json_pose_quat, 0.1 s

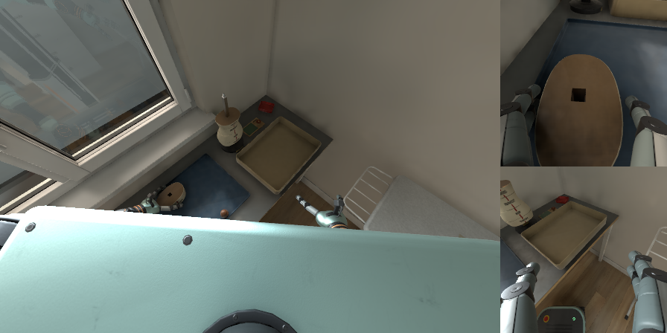R 301 -240 273, 77 3 -63, 3 -100 -1, 126, tips 0 -75 146, 12 74 147, -12 74 147. L 329 435 34, 62 -44 -65, -58 -82 0, 125, tips 0 72 146, 12 -71 146, -12 -70 147. Base. Head 4 64. Camera 112 6 897, 44 3 -90, 7 -100 0
{"right": {"position": [0.301, -0.240, 0.273], "rotation": [0.012, -0.903, -0.011, -0.429], "gripper": 0.126, "thumb": [0.000, -0.075, 0.146], "index": [0.012, 0.074, 0.147], "middle": [-0.012, 0.074, 0.147]}, "left": {"position": [0.329, 0.435, 0.034], "rotation": [0.128, 0.864, -0.275, 0.401], "gripper": 0.125, "thumb": [0.000, 0.072, 0.146], "index": [0.012, -0.071, 0.146], "middle": [-0.012, -0.070, 0.147]}, "base": [0.000, 0.000, 0.000], "head": [0.074, 1.111]}

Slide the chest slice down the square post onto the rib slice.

{"left": {"gripper": 0.118, "thumb": [0.000, 0.067, 0.146], "index": [0.012, -0.065, 0.146], "middle": [-0.012, -0.065, 0.147]}}
